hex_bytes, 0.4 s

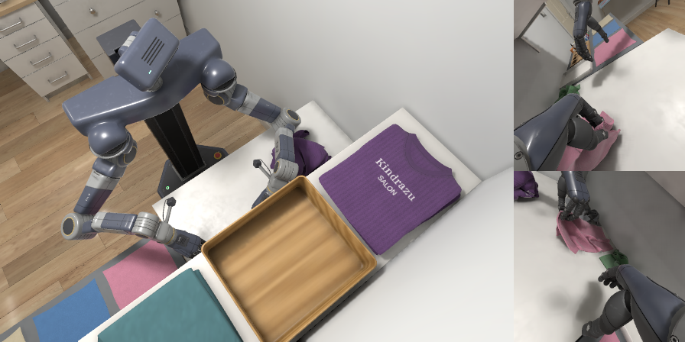R -230 1153 176, 0 100 0, 94 0 -33, 84, tips 15 -3 124, 21 96 126, 4 96 125, -13 97 122, -27 96 106. L 12 1174 310, 1 100 0, 63 0 78, 0, tips 15 -35 125, 21 -50 126, 5 -52 125, -13 -47 122, -28 -49 109. Base. Camera 1286, 0 93 37, 100 0 0

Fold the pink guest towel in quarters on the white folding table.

800800800800800800201800800800800800800800800800800800800800800800A3580354B80480A790FFF800800800800800800800800800800800800800800800800800800
